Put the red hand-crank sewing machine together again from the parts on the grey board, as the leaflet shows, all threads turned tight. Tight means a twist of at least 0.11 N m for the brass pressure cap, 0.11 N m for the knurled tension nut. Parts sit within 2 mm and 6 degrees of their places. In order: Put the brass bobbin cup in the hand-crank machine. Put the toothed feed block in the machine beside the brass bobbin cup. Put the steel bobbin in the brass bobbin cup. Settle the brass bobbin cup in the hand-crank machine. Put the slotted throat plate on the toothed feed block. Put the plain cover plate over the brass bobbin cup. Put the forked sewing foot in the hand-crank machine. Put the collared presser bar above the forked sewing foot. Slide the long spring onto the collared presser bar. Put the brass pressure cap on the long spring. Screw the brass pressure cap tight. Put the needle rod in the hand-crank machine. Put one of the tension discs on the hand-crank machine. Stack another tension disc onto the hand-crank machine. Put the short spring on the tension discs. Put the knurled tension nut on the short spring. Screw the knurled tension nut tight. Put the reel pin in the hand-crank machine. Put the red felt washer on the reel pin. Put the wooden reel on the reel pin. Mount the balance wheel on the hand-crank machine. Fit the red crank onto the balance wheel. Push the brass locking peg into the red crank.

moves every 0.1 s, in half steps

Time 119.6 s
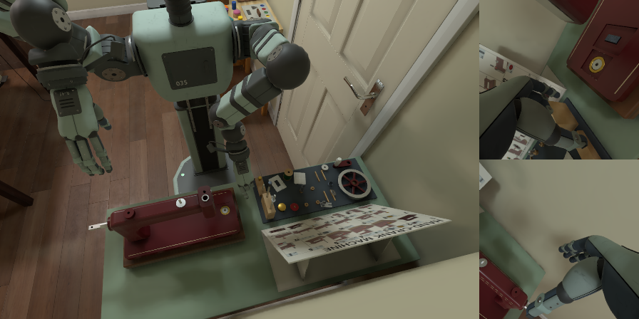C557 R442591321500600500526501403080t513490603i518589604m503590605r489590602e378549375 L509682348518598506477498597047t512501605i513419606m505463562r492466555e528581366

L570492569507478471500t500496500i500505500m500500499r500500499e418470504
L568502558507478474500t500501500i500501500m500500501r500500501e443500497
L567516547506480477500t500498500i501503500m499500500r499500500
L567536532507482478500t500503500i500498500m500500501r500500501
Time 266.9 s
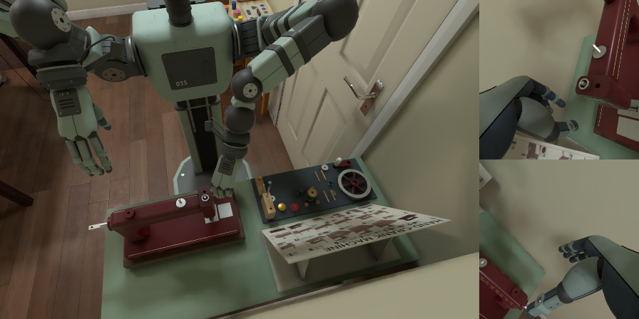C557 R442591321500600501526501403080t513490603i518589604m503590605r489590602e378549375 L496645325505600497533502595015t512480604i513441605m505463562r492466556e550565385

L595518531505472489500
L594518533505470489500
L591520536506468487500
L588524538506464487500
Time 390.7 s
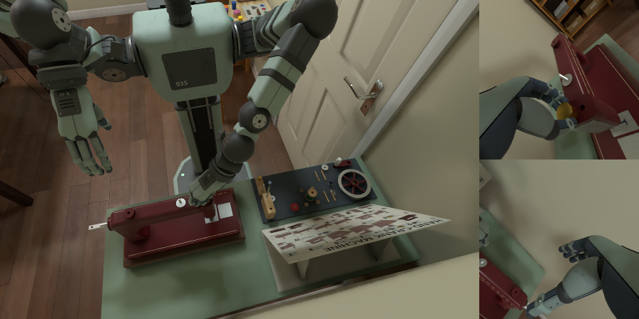C557 R442591321500600500526501403080t513490603i518589604m503590605r489590602e378549376 L481649321501600499587500549020t513476604i520443605m504443605r491465547e538562380

L499498503500544500500
L499498503500544500500
L499498503500544500500
L499498503500544500500
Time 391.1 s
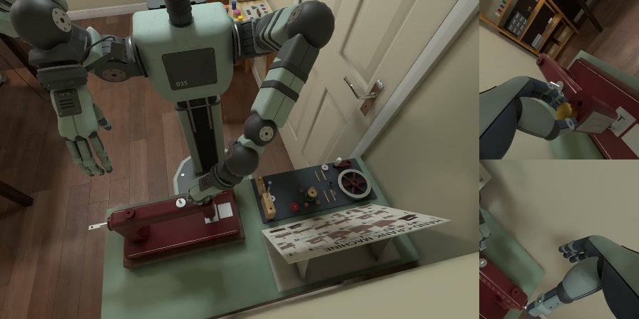C557 R442591320500600500526501403080t513490603i518589604m503590605r489590602e378549376 L481649321501600499599499516020t513476604i520443605m504443605r491465547e537566377

L499500503500544500500
L499498503500544500500t499483494i498509497m501508497r500499500
L499498503500544500500
L499500503500544500500
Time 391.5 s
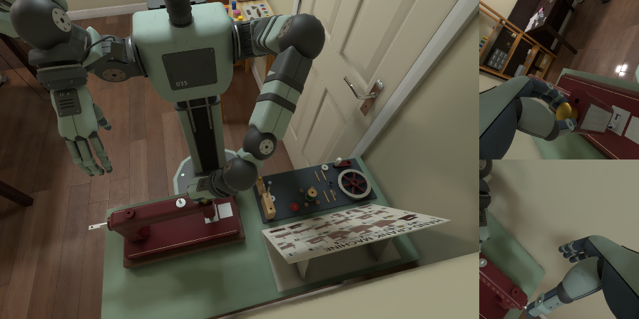C557 R442591320500600500526501403080t513490603i518589604m503590605r489590602e378549376 L481649321501600499598499482021t512477604i519444605m505443605r491464547e533570373

L501498502500544500500
L501498502500544500500
L501498502500544500500
L501498502500544500500
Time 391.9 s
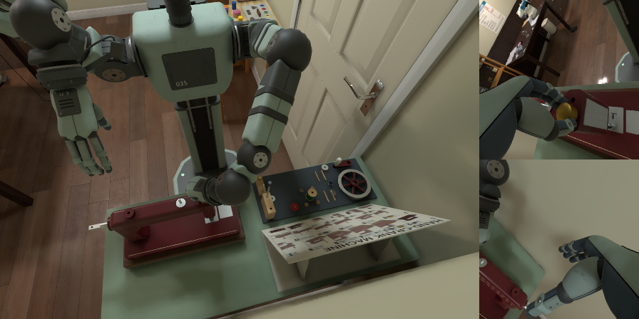C557 R442591321500600500526500403080t513490603i518589604m503590605r489590602e378549376 L481649321500600499587499450021t512477604i519444605m506443605r491464547e527575369

L501500502500544500500
L501498502500544500500
L501498502499544498500
L499500503499544498500
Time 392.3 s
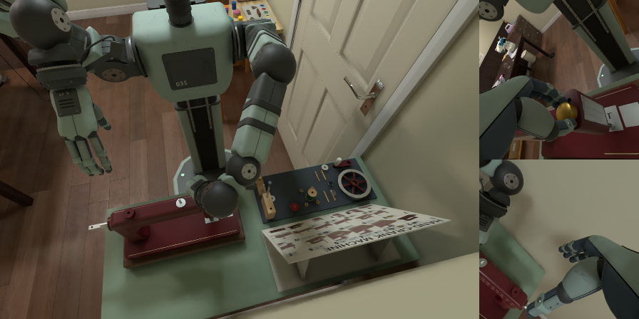C557 R442591321500600500526500403080t513490603i518589604m503590605r489590602e378549376 L481649321501600499564499424021t512476604i519443605m506443605r491464547e520580365

L499498503500544500500
L502498503500536500500
L502500503500528500500t501483495m500508497
L501498504500514500500
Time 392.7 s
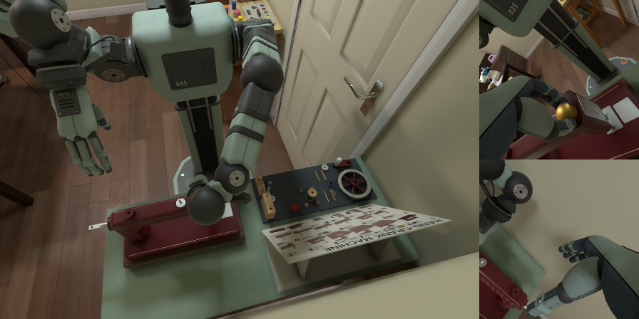C557 R442591320500600501526501403080t513490603i518589604m503590605r489590602e378549376 L481649321501600499543499410021t512477604i519443605m506443605r491464547e515585363

L501498504500504500500
hold
hold
L502498503500504500500
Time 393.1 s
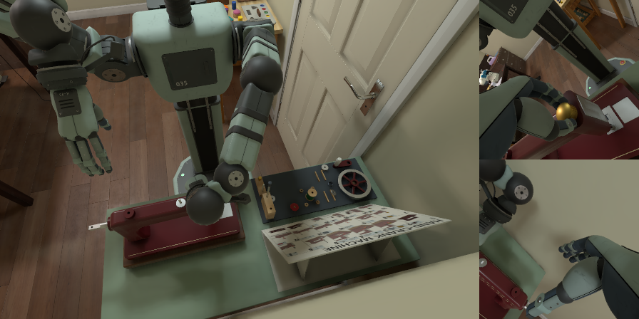C557 R442591320500600501526501403080t513490603i518589604m503590605r489590602e378549376 L481649321501600499542499409021t512477604i519444605m506443605r491464547e514586363

L502498503500510500500
L502498503500514500500
L502500503500518500500e481512496
L501500502500518500500
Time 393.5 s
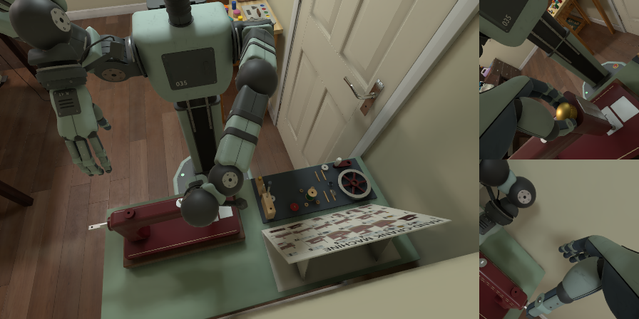C557 R442591321500600500526500403080t513490603i518589604m503590605r489590602e378549376 L480649320501600500531500405021t512476604i519443605m506443605r491464547e512587363

L502498503499518498500
L502498503500518500500
L502498503500518500500
L502500503500516500500
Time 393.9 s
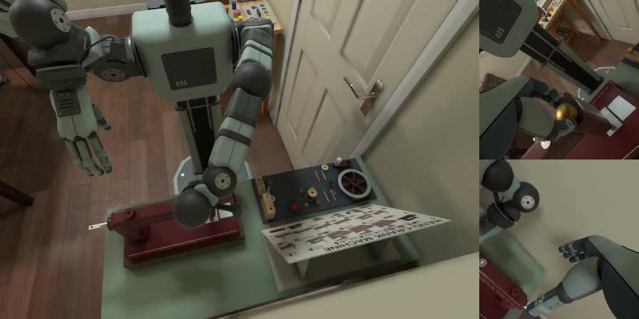C557 R442591320500600501526501403080t513490603i518589604m503590605r489590602e378549375 L480649320501600500518500402021t512476604i519443605m506443605r491464547e509589363

L502500503500512500500
L502498503
L502498503498502501500
hold
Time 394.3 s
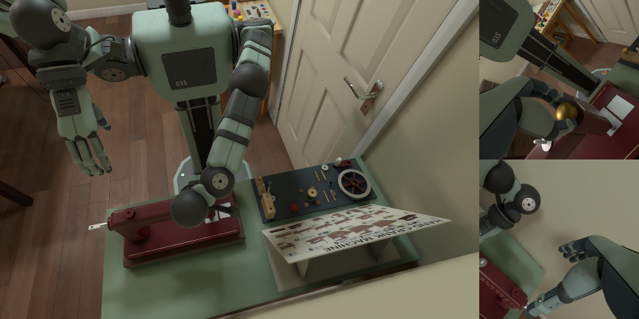C557 R442591321500600501526501403080t513490603i518589604m503590605r489590602e378549375 L480649320501600499514499401021t512476604i519443605m506443605r491464547e508590362

Lt502483495
Lt502487496i500506498m500506498
Lt501496499i500502499m500502499
Lt500501500i500499500m500499500
hold
Lt500501500
Lt500501500i499499500m500499500
Lt500503500i499497500m500497500
Lt500508500i500493500m500493500r500501502
Lt500507500i501493500r500501504
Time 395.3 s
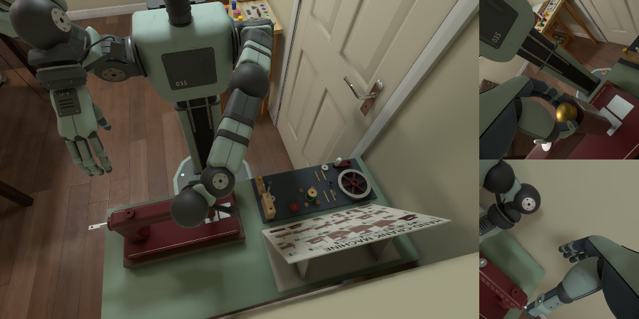C557 R442591320500600501526501403080t513490603i518589604m503590605r489590602e378549376 L481649320501600499514499401030t512481604i519439605m506438605r491464547e508590362

L501500504i501496500m500497500r500501504
Li501500500r500501505
Lr500501504
Lr500501504
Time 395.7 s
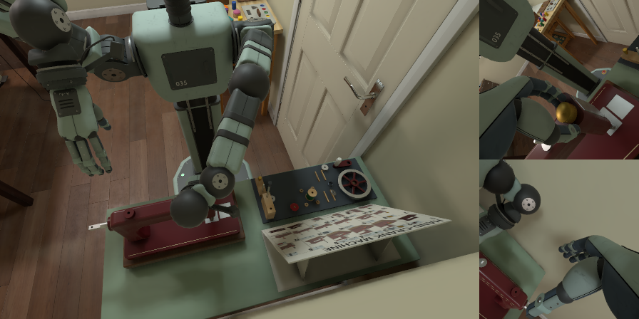C557 R442591321500600501526501403080t513490603i518589604m503590605r489590602e378549376 L480649320501600499514499401038t512486604i520435605m506435605r491465553e508590362

hold
L502498506500496500500
L502498506500476500500
L503498505500452500500
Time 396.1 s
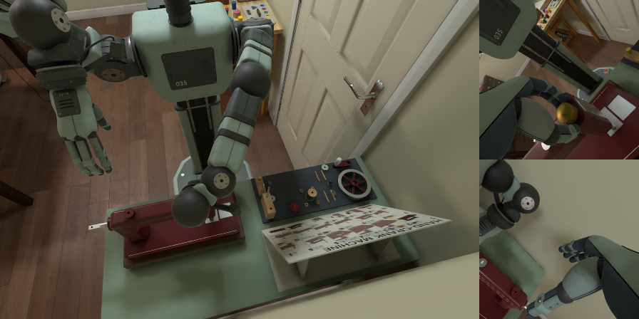C557 R442591320500600501526501403080t513490603i518589604m503590605r489590602e378549376 L480649321501600499522499402038t512486604i520435605m506435605r491466555e509588363

L503500505500428500500
L502498503498412501500
L501496504498408501500
L501496504500406500500
